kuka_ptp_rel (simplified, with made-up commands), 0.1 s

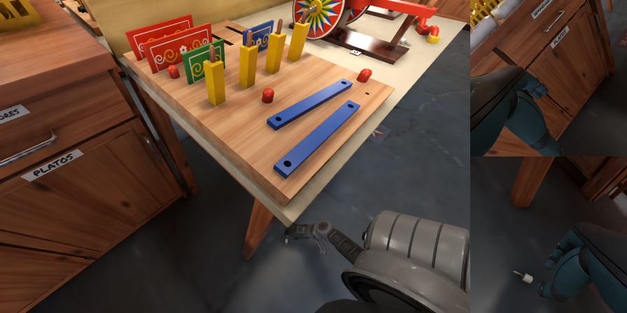R joints -40 9 22 75 88 -40 -105, 117 -396 71, 0 1 -100, 90 44 0, 13, tips 15 27 124, 15 66 125, 6 44 75, -10 40 67. L joints 39 77 5 113 97 -98 2, 420 401 820, 0 0 -100, -88 47 0, 96, tips 15 12 123, 21 -106 124, 4 -106 125, -13 -107 122. Torso joints 7. Base. Head -48 55. Camera 209 -53 1081, 39 -43 -81, -74 -67 0

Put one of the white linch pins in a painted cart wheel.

R: PTP_REL {A1 1.53, A2 0.71, A3 -1.32, A4 -3.18, A5 2.69, A6 0.81, A7 -2.67}
R: GRIP(12.5)
L: PTP_REL {A1 -0.13, A2 -0.02, A3 0.11, A4 0.07, A5 -0.01, A6 0.02, A7 0.04}
